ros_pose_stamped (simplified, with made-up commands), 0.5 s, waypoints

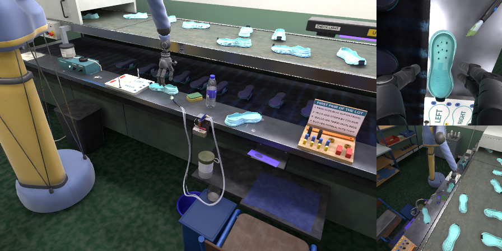R 294 -867 829, 0 1 -100, -90 43 1, 90, tips 0 -57 177, 15 55 178, -15 55 178. Base. Camera -1387 -1117 1562, 83 4 -55, 6 -100 1
pose: {position: {x: 0.2942, y: -0.8671, z: 0.8293}, orientation: {x: -0.532, y: 0.847, z: 0.004, w: 0.002}}
gripper: {position: 0.0897}
thumb: {thumb_x: 0.0000, thumb_y: -0.0569, thumb_z: 0.1767}
index: {index_x: 0.0152, index_y: 0.0552, index_z: 0.1783}
middle: {middle_x: -0.0152, middle_y: 0.0554, middle_z: 0.1782}
base: {forward: 0.0000, left: 0.0000, turn_left: 0.000}

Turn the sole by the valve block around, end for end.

pose: {position: {x: 0.2891, y: -0.8672, z: 0.7842}, orientation: {x: -0.528, y: 0.849, z: 0.006, w: 0.006}}
gripper: {position: 0.0903}
thumb: {thumb_x: 0.0000, thumb_y: -0.0573, thumb_z: 0.1767}
index: {index_x: 0.0152, index_y: 0.0556, index_z: 0.1783}
middle: {middle_x: -0.0152, middle_y: 0.0558, middle_z: 0.1782}
base: {forward: -0.0001, left: 0.0001, turn_left: 0.000}
